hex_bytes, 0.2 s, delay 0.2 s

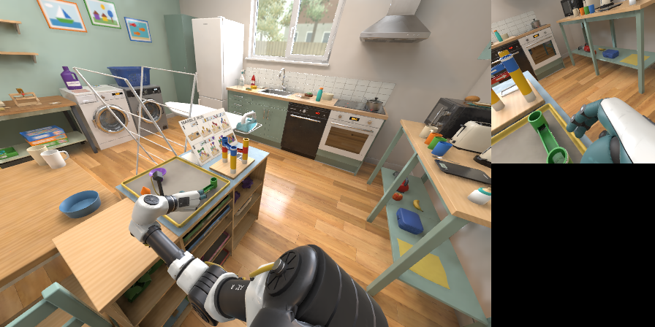R -199 521 523, -11 60 79, 99 0 13, 48, tips 15 16 124, 24 78 126, 6 78 125, -10 40 66, -22 39 60. Base. Head -57 31. Camera 1420, 3 55 83, 100 -6 0

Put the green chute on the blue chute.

7BE7FF8D1800800800814800800800800800800800800800800800800800800800800800800800800
